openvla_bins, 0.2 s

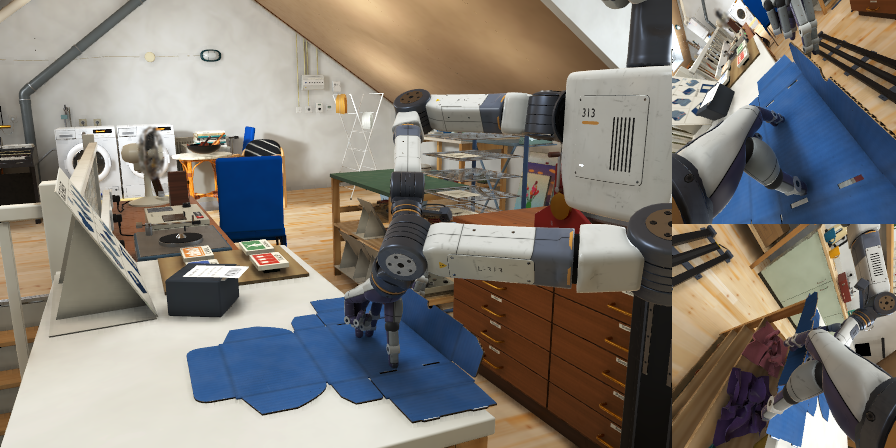R 133 130 1156, -34 94 8, 31 19 -93, 96, tips 15 -12 123, 23 106 124, 6 106 126, -10 40 66, -21 39 60. L 69 198 943, -5 97 22, 33 22 -92, 96, tips 16 11 123, 24 -105 124, 7 -108 125, -10 -40 66, -21 -39 60. Base. Camera 1264, -3 -98 -22

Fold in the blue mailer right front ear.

114 127 151 128 128 128 255 128 128 128 128 128 128 128 128 128 128 128 128 128 128 128 128 128 128 128 128 128 232 130 128 128 128 128 128 128 128 128 128 128 128 128 128 128 128 128 128
